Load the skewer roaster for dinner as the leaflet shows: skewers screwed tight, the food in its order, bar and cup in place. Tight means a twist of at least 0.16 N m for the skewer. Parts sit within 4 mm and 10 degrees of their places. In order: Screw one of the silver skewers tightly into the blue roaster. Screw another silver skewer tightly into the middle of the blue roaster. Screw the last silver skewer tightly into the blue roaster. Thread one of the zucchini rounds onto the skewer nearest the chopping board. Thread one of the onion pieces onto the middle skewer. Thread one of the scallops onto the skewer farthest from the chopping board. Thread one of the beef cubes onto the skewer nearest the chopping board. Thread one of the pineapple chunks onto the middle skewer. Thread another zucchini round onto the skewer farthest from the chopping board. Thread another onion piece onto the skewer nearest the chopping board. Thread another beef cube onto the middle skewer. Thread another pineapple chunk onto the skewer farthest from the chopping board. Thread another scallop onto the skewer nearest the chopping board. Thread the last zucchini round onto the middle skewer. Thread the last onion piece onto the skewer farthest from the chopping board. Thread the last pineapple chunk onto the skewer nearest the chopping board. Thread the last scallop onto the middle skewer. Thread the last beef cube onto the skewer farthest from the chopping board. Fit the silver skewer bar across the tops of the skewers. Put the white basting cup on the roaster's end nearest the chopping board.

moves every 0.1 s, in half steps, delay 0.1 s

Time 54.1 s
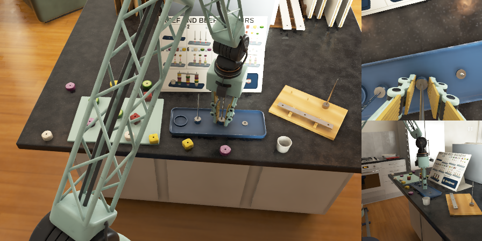C549 R538742464500600500593500463034e504558411

hold
R500500500500494500500
R500500500500468500500
R501500502500438500500
R501500502500422500500
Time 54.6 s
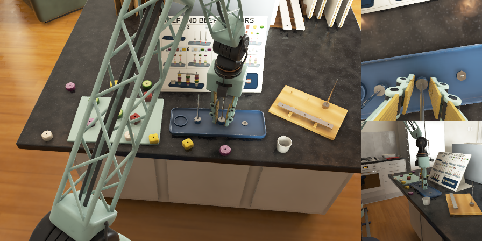C549 R538742464500600500594500467034e504558411

R501500502500420500500
R500500500500422500500
R500500500500422500500
R500500500500422500500
R500500500500422500500
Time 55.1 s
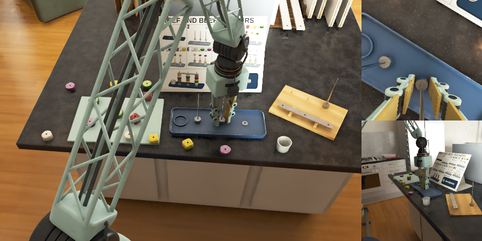C549 R538742465500600500590500543034e504558411

R500500500500420500500
R500500500500420500500
R500500500500422500500
R500500500500422500500
R502500499500422500500
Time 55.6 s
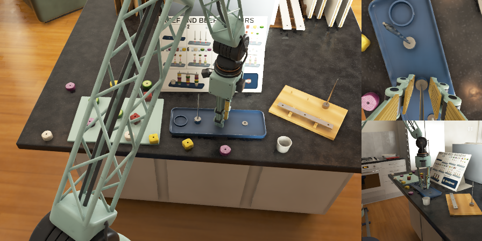C549 R538742465500600500538500592034e504558411

R502500499500422500500
R500500500500422500500
R498500501499422498500
R500500500499422498500
R500500500498420501500
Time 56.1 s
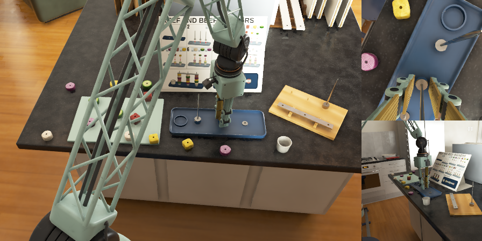C549 R539742465500600500467500594034e504558411

R500500500498422501500
R500500500500422500500
R500500500500420500500
R502500499500420500500
R500502500500422500500
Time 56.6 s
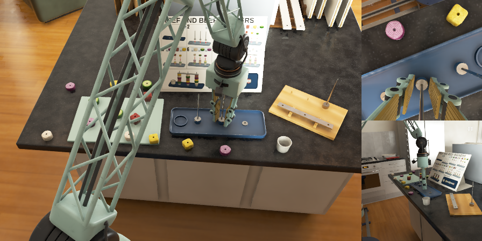C549 R539742465500600500412500547034e504558411

R499500498500422500500
R500500500500422500500
R500500500500422500500
R500500500500422500500
R500500500500422500500
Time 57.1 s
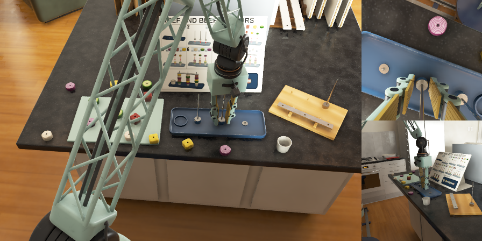C549 R539742465500600500403500476034e504558411

R500500500500422500500
R500500500500422500500
R500500500500420500500
R500500500500420500500
R500500500500422500500
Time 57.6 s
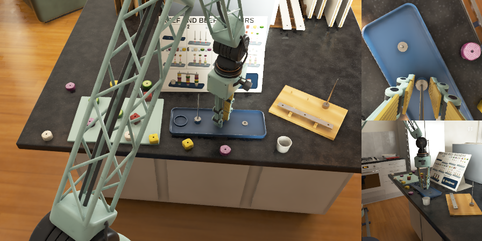C549 R539742465500600500438500422034e504558411

R500500500500422500500
R500500500500422500500
R500500500500422500500
R500500500500420500500
R500500500500420500500
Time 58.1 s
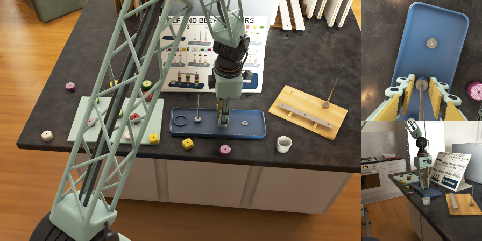C549 R539742465500600500514500401034e504558411

R500500500500422500500
R500500500500428500500
R500500500500454500500
hold
hold
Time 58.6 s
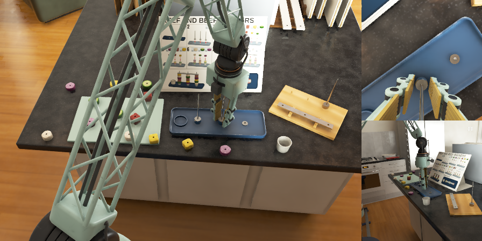C549 R539742465500600500570500429034e504558411

hold
R500500500500500500466
hold
hold
hold
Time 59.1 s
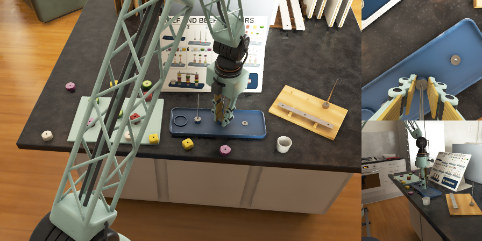C549 R539742465500600500571500430025e504558411

hold
hold
R500500500500518500500
R500500500500550500500
R500500500500572500500
R500500500500578500500
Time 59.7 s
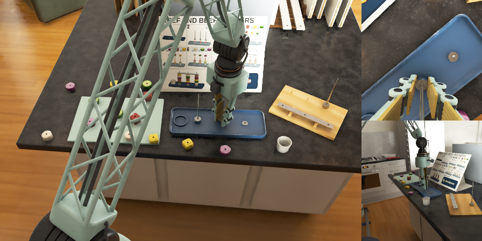C549 R539742465500600500564500423025e504558411

R500500500500578500500
R500500500500578500500
R500500500500578500500
R500500500500580500500
R500500500500580500500
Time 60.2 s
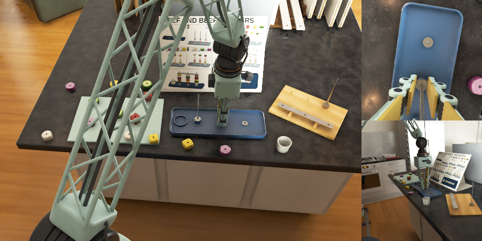C549 R539742465500600500489500401025e504558411

R500500500500578500500
R500498500500578500500
R500498500500578500500
R500498500500578500500
R500498500500580500500
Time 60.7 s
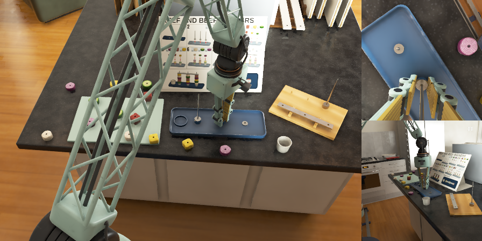C549 R539742465500600500425500433025e504558411

R500498500500580500500
R500498500500578500500
R500498500500578500500
R500498500500578500500
R500498500500578500500
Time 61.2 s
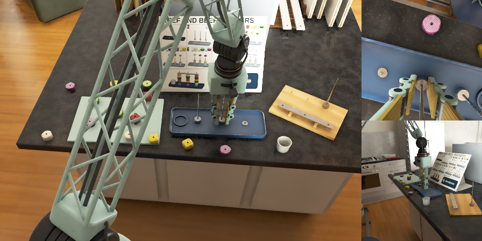C549 R538742465500600500400500501025e504558411

R500498500500578500500
R500498500500578500500
R500498500500580500500
R500498500500580500500
R500498500500578500500
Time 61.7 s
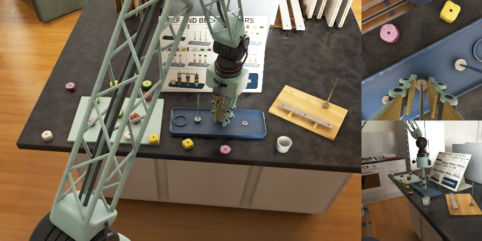C549 R538742465500600500427500568025e504558411

R500498500500578500500
R500498500500578500500
R500498500500580500500
R500498500500580500500
R500498500500578500500
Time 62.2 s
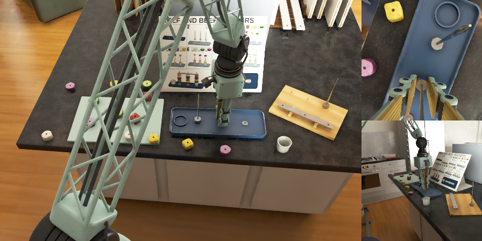C549 R538742465500600500484500599025e504558411

R500498500500578500500
R500498500500578500500
R500498500500578500500
R500498500500578500500
R500498500500580500500
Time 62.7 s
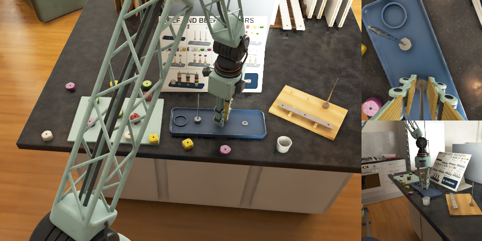C549 R538742465500600500560500580025e504558411

R500498500500580500500
R500498500500578500500
R500498500500578500500
R500498500500578500500
R500498500500578500500
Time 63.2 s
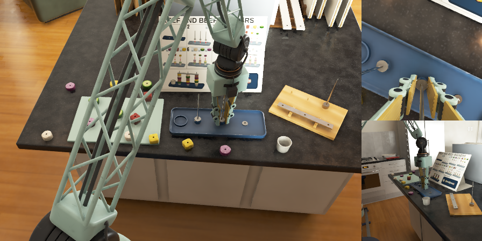C549 R538742465500600500598500519025e504558411

R500498500500580500500
R500498500500562500500
R500498500500530500500
hold
hold
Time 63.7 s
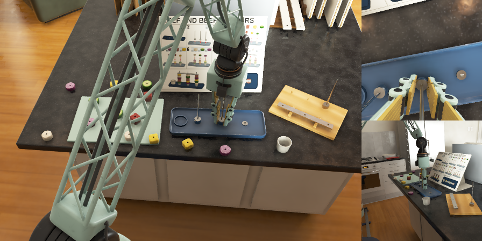C549 R539742465500600500593500463025e504558411

hold
hold
R500496500
hold
hold
R500496500500500500510
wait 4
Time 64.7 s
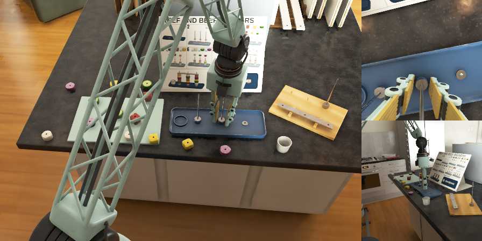C549 R539742465500600500593500463035e504558411

hold
R500500500500482500500
R500500500500452500500
R500500500500430500500
R500500500500422500500
R500500500500420500500
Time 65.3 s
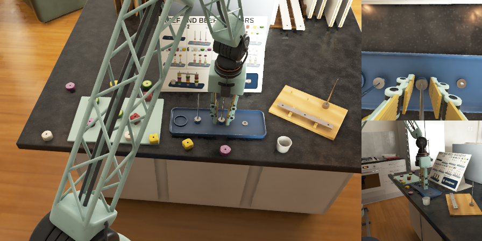C549 R539742465500600500600500492035e504558411

R500500500500420500500
R500500500500420500500
R500500500500422500500
R500500500500422500500
R500500500500422500500
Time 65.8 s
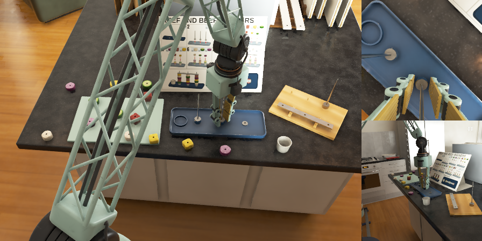C549 R539742465500600500579500562035e504558411

R500500500500422500500
R500500500500422500500
R500500500500420500500
R500500500500422500500
R500500500500422500500
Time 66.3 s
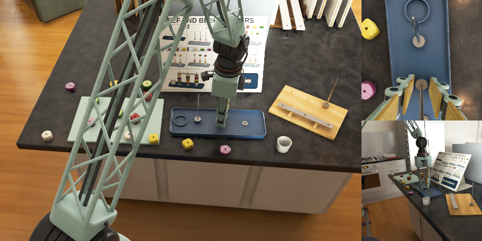C549 R538742465500600500517500599035e504558411

R502500499499422498500
R502500499499420498500
R499500498498422501500
R499500498498422501500
R500500500500422500500
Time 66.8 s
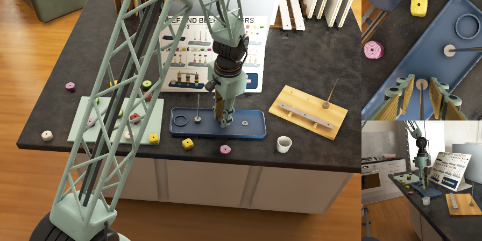C549 R539742465500600500447500585035e504558411

R501500502500422500500
R500500500500420500500
R500500500500420500500
R500498500500422500500
R500500500500422500500
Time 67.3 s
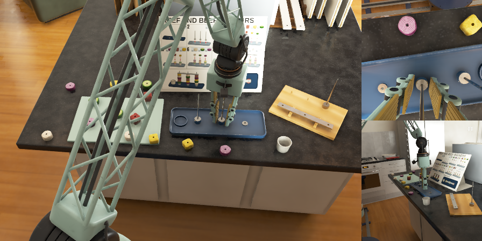C549 R539742465500600500404500527035e504558411

R500500500500422500500
R500500500500422500500
R500500500500422500500
R500500500500422500500
R500500500500422500500
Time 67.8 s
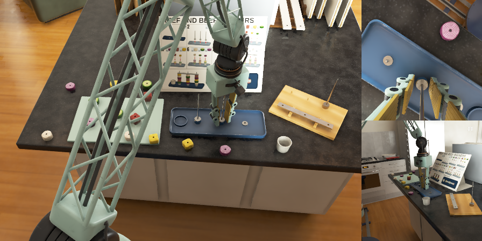C549 R539742465500600500407500462035e504558411

R500500500500422500500
R500500500500422500500
R500500500500422500500
R500500500500422500500
R500500500500420500500
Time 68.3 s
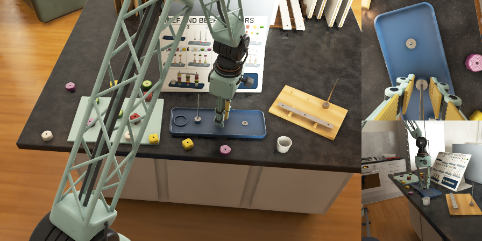C549 R539742465500600500463500407035e504558411

R500500500500422500500
R500500500500422500500
R500500500500422500500
R500500500500422500500
R500500500500422500500
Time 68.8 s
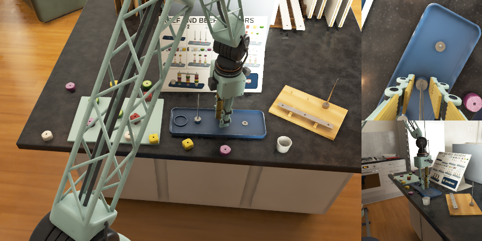C549 R539742465500600500535500406035e504558411

R500500500500438500500
R500500500500470500500
hold
hold
hold
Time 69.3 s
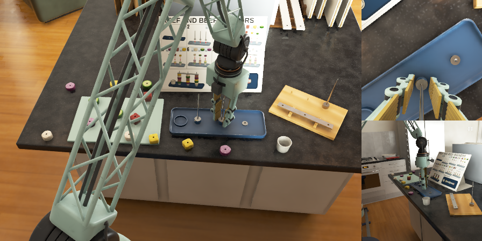C549 R539742465500600500571500430035e504558411

hold
hold
R500502500
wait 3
R500500500500500500465
hold
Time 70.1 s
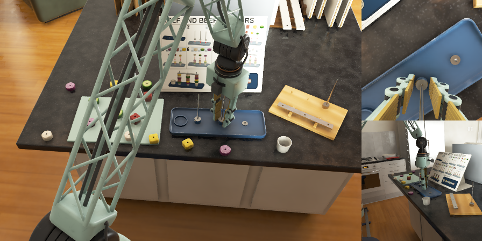C549 R539742465500600500571500429035e504558411

hold
hold
hold
hold
R500500500500506500500
R500500500500532500500
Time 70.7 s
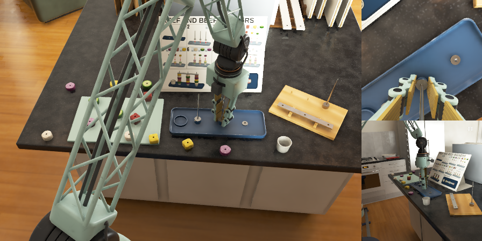C549 R539742465500600500571500429026e504558411

R500500500500562500500
R500500500500576500500
R500500500500578500500
R500500500500578500500
R500500500500578500500
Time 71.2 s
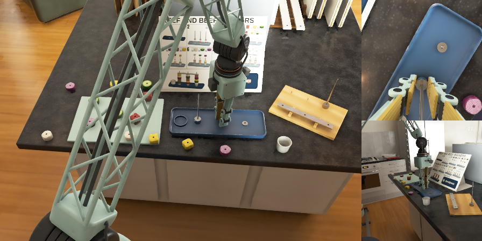C549 R539742465500600500532500405026e504558411

R500500500500578500500
R500500500500580500500
R500500500500580500500
R500500500500578500500
R500498500500578500500
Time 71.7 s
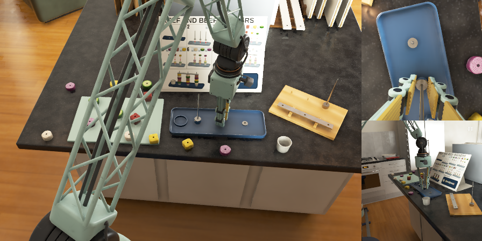C549 R539742465500600500454500411026e504558411

R500498500500578500500
R500498500500578500500
R500498500500578500500
R500498500500578500500
R500498500500578500500
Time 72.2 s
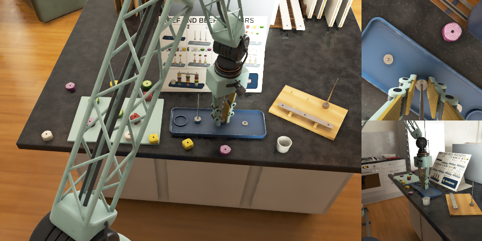C549 R539742465500600500406500465026e504558411

R500498500500578500500
R500498500500580500500
R500498500500580500500
R500498500500578500500
R500498500500578500500
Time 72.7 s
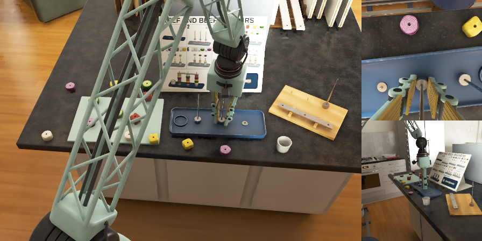C549 R538742465500600500407500537026e504558411

R500498500500578500500
R500498500500578500500
R500498500500580500500
R500498500500580500500
R500498500500578500500
